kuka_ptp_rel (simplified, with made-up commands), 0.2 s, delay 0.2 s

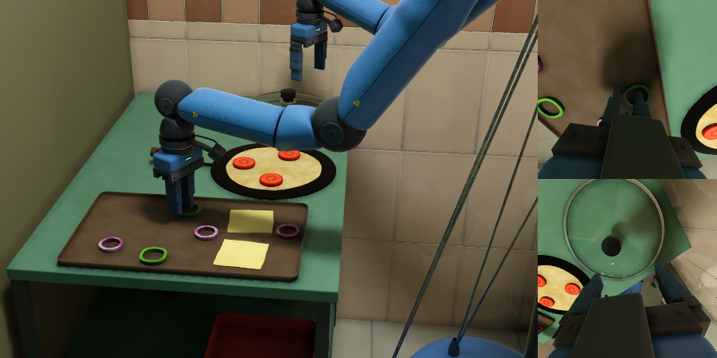R joints 0 37 71 0 -108 0, 640 -215 138, 0 0 -100, 0 -100 0, 94. L joints 15 25 72 0 -97 -15, 568 348 30, 0 0 -100, 0 -100 0, 25. Torso joints 663. Base. Camera -372 1337 786, 52 -72 -46, -81 -59 0

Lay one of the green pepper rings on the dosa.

R: PTP_REL {A1 0.00, A2 0.04, A3 -0.10, A4 0.00, A5 0.04, A6 0.00}
L: PTP_REL {A1 -0.02, A2 0.18, A3 -0.39, A4 -0.01, A5 0.13, A6 0.02}
L: GRIP(6.8)
